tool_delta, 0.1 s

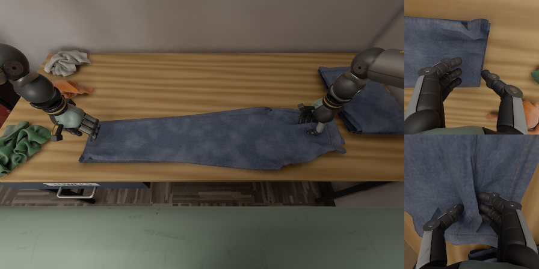R 438 627 395, -1 100 0, 1 0 100, 28, tips 0 -24 145, 23 22 147, 0 22 147, -23 23 147. L -429 575 333, 0 100 0, -100 0 0, 37, tips 0 28 145, 23 -26 146, 0 -27 146, -23 -27 146. Base. Head 0 60. Camera 1429, 0 87 49, 100 0 0

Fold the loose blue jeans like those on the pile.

R499499503501500500489t500505500i500494500m500494500r500495500 L500500500500500500501t500500500i500499500m500500500r500500500 B500500500
